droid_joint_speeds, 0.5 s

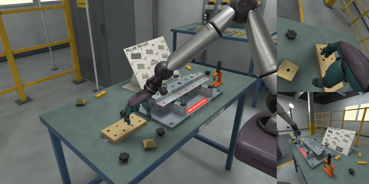R joints 10 37 44 104 -19 16 -17, 508 267 75, 0 -1 -100, 59 81 -1, 68, tips 16 5 124, 24 88 126, 7 88 126, -10 40 66, -21 39 59. Torso joints 685. Base. Camera -51 794 591, 65 -62 -45, -70 -71 -4

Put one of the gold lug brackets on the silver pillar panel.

[-0.02, 0.00, -0.02, 0.00, 0.00, -0.01, 0.01, 0.29, 0.000, 0.000, 0.000, 0.000, 0.000, 0.000, 0.000, 0.000, 0.000, 0.000, 0.000, 0.000, 0.000, 0.000, 0.000, 0.000, 0.000, 0.000, 0.000]
